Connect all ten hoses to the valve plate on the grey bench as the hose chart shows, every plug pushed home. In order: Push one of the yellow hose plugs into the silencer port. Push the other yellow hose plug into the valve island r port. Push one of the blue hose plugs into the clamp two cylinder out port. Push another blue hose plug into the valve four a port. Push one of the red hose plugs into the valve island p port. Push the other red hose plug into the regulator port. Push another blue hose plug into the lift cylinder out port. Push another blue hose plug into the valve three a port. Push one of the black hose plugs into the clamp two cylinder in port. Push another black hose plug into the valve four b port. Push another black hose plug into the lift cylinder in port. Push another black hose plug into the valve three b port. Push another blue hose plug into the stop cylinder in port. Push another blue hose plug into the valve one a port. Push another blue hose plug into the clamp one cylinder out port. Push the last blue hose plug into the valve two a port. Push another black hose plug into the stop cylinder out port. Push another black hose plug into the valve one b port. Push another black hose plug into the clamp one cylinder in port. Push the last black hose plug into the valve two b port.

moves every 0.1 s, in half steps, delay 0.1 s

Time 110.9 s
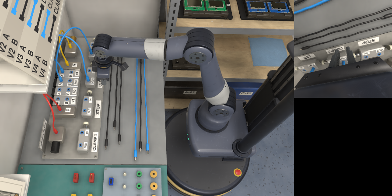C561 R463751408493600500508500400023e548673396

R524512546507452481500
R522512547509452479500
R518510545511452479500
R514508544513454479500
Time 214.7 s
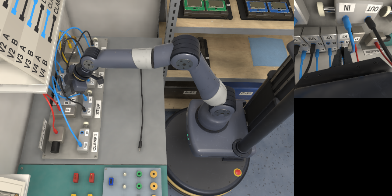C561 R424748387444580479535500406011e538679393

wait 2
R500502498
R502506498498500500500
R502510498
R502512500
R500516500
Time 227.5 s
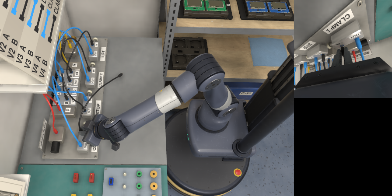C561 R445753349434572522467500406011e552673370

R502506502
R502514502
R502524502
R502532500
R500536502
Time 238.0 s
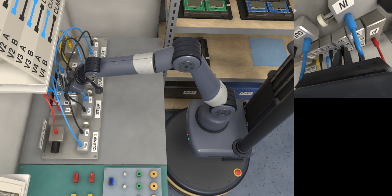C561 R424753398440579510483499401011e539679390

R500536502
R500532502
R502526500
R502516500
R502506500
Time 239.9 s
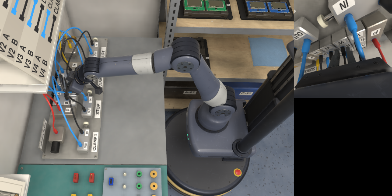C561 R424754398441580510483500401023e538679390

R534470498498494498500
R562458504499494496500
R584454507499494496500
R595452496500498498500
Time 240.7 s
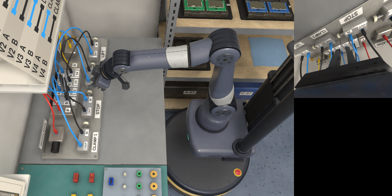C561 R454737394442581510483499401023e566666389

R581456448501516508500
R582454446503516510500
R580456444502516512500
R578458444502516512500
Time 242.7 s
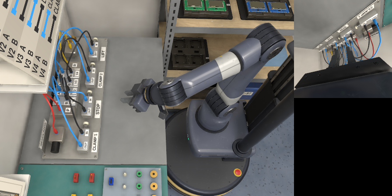C561 R487719370434569528459498409023e599663394

hold
hold
hold
hold
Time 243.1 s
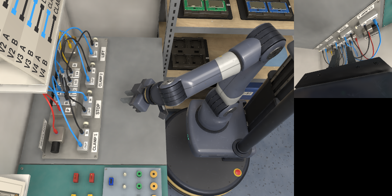C561 R487719370434569528459498409023e599663394

done
